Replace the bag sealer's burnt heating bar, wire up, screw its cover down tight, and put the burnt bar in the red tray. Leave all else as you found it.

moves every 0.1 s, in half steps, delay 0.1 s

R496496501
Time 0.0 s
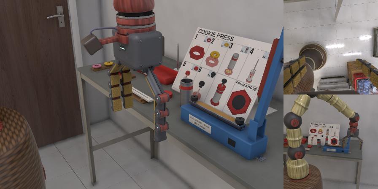C524 R498572380499600500550500413132e414447409

B502502500
B509506500
B517513500
R501498507 B526519499
B533524499
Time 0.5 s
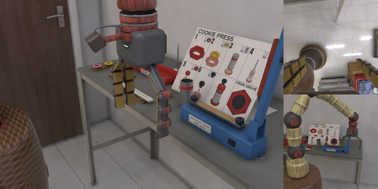C524 R500572385500600501550501413132e416447413

B538528499
B542531500
B543532500
B543531499
B540529499
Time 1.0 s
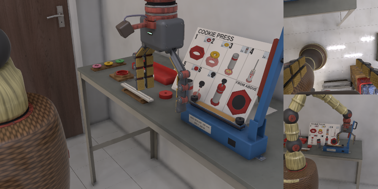C524 R510572409499600500550501413132e426447435

B536526499
B530522500
B523517500
B514510500
hold
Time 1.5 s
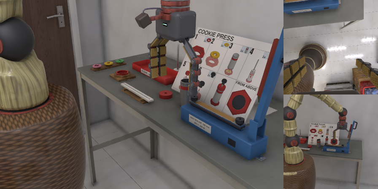C524 R518572427499600500550500413132e434447454

hold
hold
hold
hold
hold
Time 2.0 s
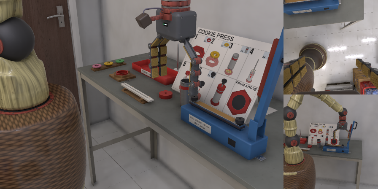C524 R518572426499600500550501413132e435447455

hold
hold
R502500509500504500460
R512506519500508500460
R527514535500516500460
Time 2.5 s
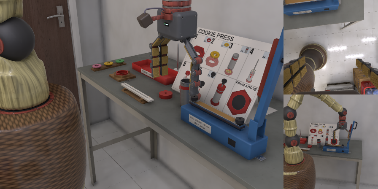C524 R519572428499600500548501412132e436447455

R540520550500524500500
R551526565499530499500
R556530574500534497460
R558530577502536496460
R560530575503536497460
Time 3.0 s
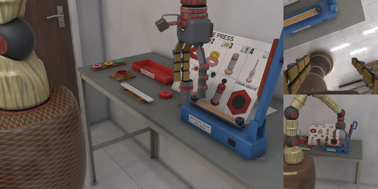C524 R532579443499600499525500403110e446450458

R560530575501534499460
R560532575501534499460
R556530574500534497460
R552526566502532496460
R543520556502526496465
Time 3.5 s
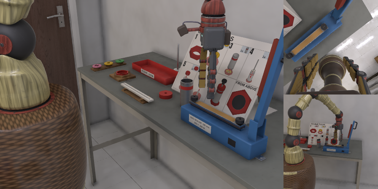C524 R547589462499600499493499400068e461457463

R533516543501522499500
R523510528501514499500
R513504518501508499500
R505498509
R498496504
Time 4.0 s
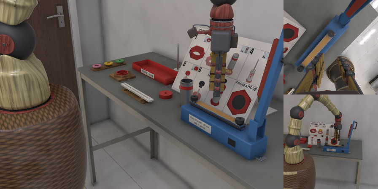C524 R554593471499600500479500402038e468462467

hold
hold
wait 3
R494494500
hold
R496494501
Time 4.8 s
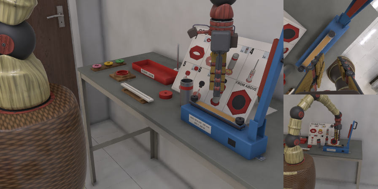C524 R554592471500600500479500402038e468462467

hold
hold
R504500499500508500500
R514502498500516500500
R527508494500524500500
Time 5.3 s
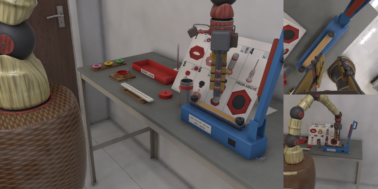C524 R555592471500600500475500403038e469462467

R537512493500530497500
R539516492499534499500
R536516492500534500500
R530518492500534500500
R527520491500536497500
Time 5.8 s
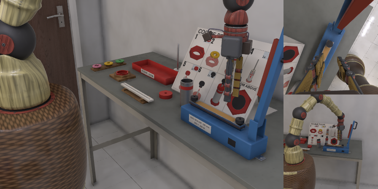C524 R565597469499600500450500414038e477468467

R525522491500536497500
R523526490500534497500
R518530490500532500500
R512530489500530500500
R506522492500524500500
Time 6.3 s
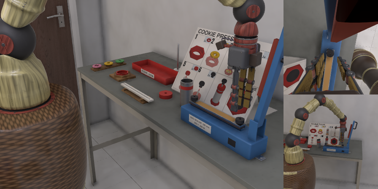C524 R571605466499600500426500433038e484475465

R503514494500516497500
hold
R497498500
R496496501500500500500
hold
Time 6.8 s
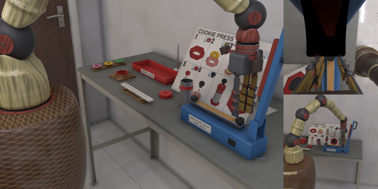C524 R572608465500600500419500441038e486477465

hold
R499504501
R497512500
R497522500
R497524500
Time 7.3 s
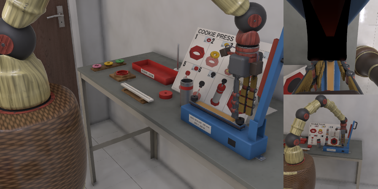C524 R572610465500600500419500441038e487478465

R496520501
R497512503
hold
hold
R497494500500500500475
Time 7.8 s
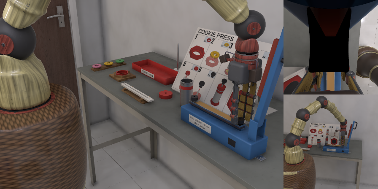C524 R572614465500600500419500441038e489481465

R497496500
hold
hold
hold
hold
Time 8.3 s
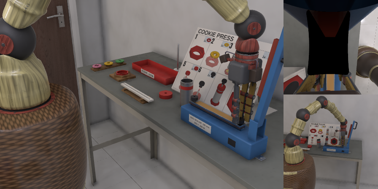C524 R572614465500600500419500441026e489481465

hold
hold
hold
hold
hold
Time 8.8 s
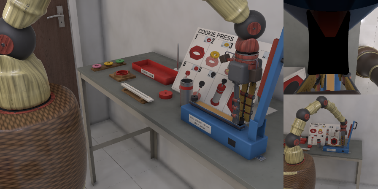C524 R572614465500600500419500441025e489481465

hold
R497496500499466499500
R497496500499432499500
R497496500500408500500
R499496501500400500500
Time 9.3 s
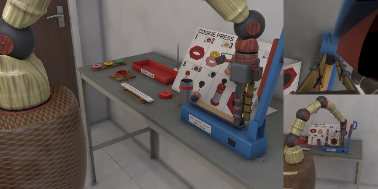C524 R572614465500600500441500419025e489481465

R497496503500396500500
R497496503500396500500
R497496503500396500500
R497496503499396499500
R497496503499394499500
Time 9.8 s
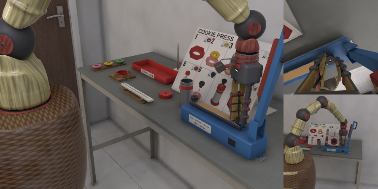C524 R572614465500600500530500405025e489481465

R497496503499394499500
R496496501497396500500
R494496503497398500510
R494496503497416500508
R494496503500438500500
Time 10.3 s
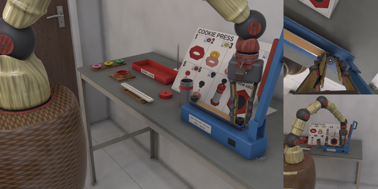C524 R573614465500600500594500466025e488481465

R494496503500466500500
hold
hold
hold
hold
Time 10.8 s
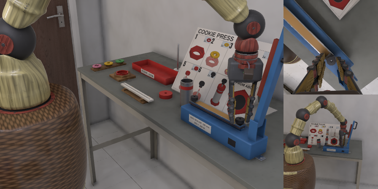C524 R572614465500600500599500487033e488481465

hold
hold
hold
R497496500500534500500
R497496500500568500500
R497496500500590500500
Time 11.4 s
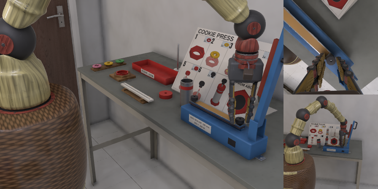C524 R572614465500600500598500478033e489481465

R499496501500600500500
R499496501500604500500
R497496500501606499500
R497496500500606497500
R496496501500606500500
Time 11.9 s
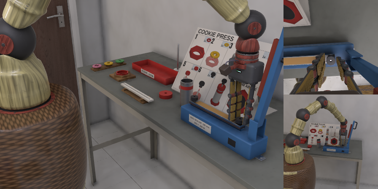C524 R573614465500600500545500411033e489481465

R497496503500604500500
R499498501500604500500
R497496500500604500500
R497496500501606499500
R497496500501606499500
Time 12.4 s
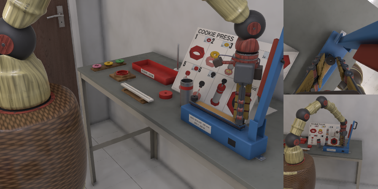C524 R572615465500600500454500411033e489481465

R496496501501606499500
R496496501500604500500
R497496500500604500500
R499498501500604500500
R497496500501606499500
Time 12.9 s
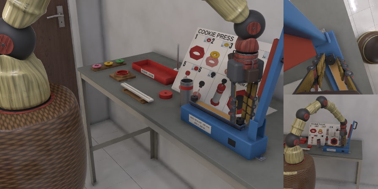C524 R572614465500600500401500485033e488481465

R497496500501606499500
R497496500501606499500
R497498503500604500500
R497496503500600500484
R499496501500584500500
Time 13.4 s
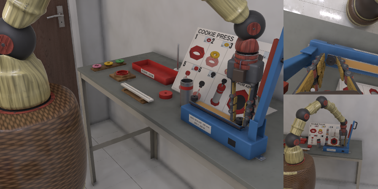C524 R572615465500600500430500571033e488481465

R497496500500562500500
R497496500500534500500
R497496500500506500500
R497496500500468500500
R497496500500434500500
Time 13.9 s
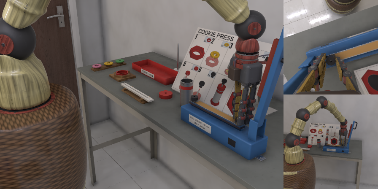C524 R573615465500600500469500595027e489481465

R497496500499410499500
R497496500499400499500
R497496500500394500500
R497496500500394500500
R497496500500394500500
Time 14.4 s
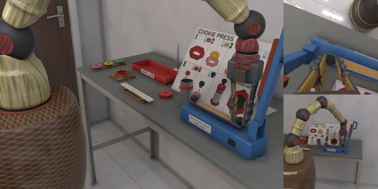C524 R573615465500600500412500547025e488481465

R497496500499396499500
R497496500499396499500
R499496499499394499500
R499496499500394500500
R499496499497394500500
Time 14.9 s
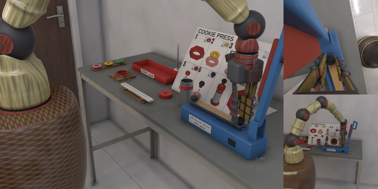C524 R572615465500600500410500456025e488481465

R499496501499394499500
R499496501499394499500
R499496501497396500500
R499496501497396500500
R499496501499394499500
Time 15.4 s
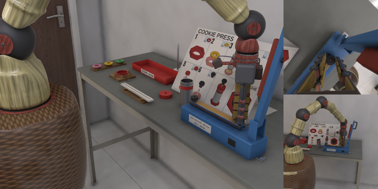C524 R572615465500600500483500401025e488481465

R499496501499394499500
R499496501499394499500
R499496501497396500500
R497496503497396500500
R497496503499398499510
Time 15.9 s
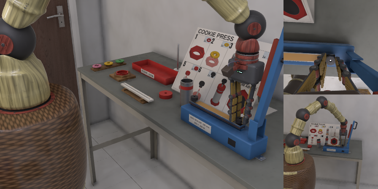C524 R573614465500600500570500428025e489481465

R497496503500414500509
R496496501500438500500
R496496501499466499500
hold
hold
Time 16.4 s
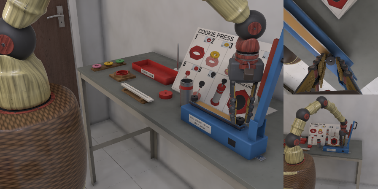C524 R573614465500600500599500486033e488481465

hold
hold
hold
hold
R499496501501534499500
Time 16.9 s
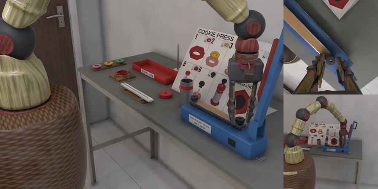C524 R573614465500600500599500487034e488481465

R497496500501568499500
R497496500500592500500
R496496501500600500500
R497496503501604499500
R497496500501606499500
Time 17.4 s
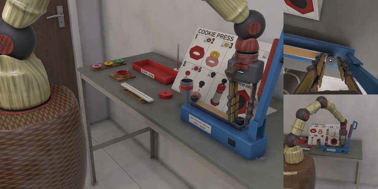C524 R572614465500600500569500427034e488481465

R497496500501606501500
R497496500501604501500
R499496501500604500500
R499496501501606499500
R497496503501606499500
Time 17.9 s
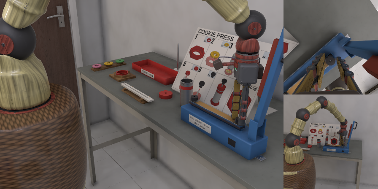C524 R573614465500600500481500402034e488481465

R496496501500604500500
R497496500500604500500
R497496500500606500500
R497496500500606500500
R497496500500604500500
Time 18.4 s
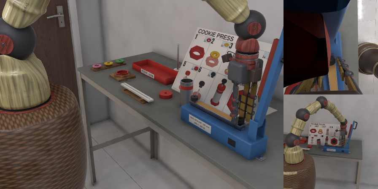C524 R573614465500600500409500458034e488481465

R499496501501604499500
R496496501501606499500
R496496501500606500500
R497496500500604500500
R499496501500604500500
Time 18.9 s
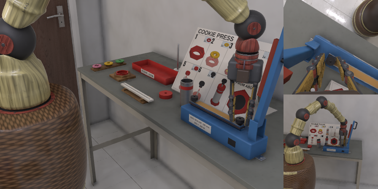C524 R572614465500600500413500549034e488481465

R499496501500602500483
R497496503500584500500
R496496501500562497500
R497496500500534497500
R497496500500506500500
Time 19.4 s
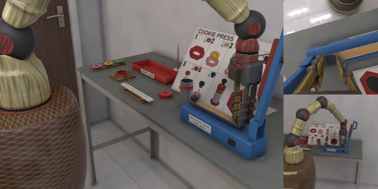C524 R572615465500600500468500595030e488481465

R497496500500468500500
R499496501500434500500
R497496500500410500500
R497496500499400499500
R497496500499396499500
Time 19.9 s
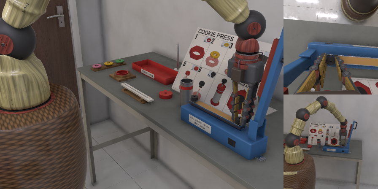C524 R573614465500600500428500570025e488481465

R497496500497396500500
R497496500497394500500
R497496500499394499500
R497496500500394500500
R497496500500396500500
